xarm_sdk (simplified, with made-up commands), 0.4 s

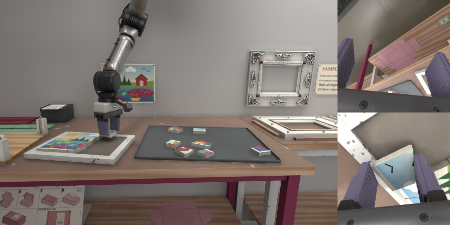R 126 -409 52, 0 0 -100, 94 34 0, 50. L 525 -64 276, 0 0 -100, 0 -100 0, 94. Base. Camera 530 309 292, -68 -70 -21, -71 70 1
right.set_servo_cartesian([126.4, -409.0, 52.2, 179.8, -0.2, 109.6])
right.set_gripper_position(449)
left.set_servo_cartesian([525.0, -63.6, 275.7, -180.0, 0.0, 0.0])
left.set_gripper_position(850)
base.move(0.0, 0.0, 0.0)

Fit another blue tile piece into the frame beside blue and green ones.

right.set_servo_cartesian([126.3, -410.0, 49.3, 180.0, 0.0, 109.8])
right.set_gripper_position(426)
left.set_servo_cartesian([525.0, -63.9, 275.7, -180.0, 0.0, 0.0])
base.move(0.1, 0.0, 0.0)
